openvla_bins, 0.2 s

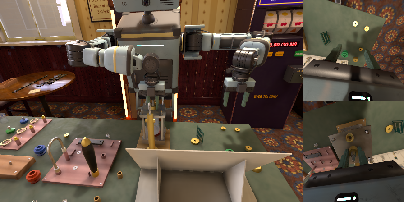R 8 26 763, 5 88 47, 99 2 -13, 26. L 384 12 752, 5 88 47, 99 2 -13, 70. Base. Camera 1346, -5 -88 -47

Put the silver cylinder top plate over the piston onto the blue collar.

128 129 128 129 128 128 87 128 128 128 128 128 128 161 128 128 128
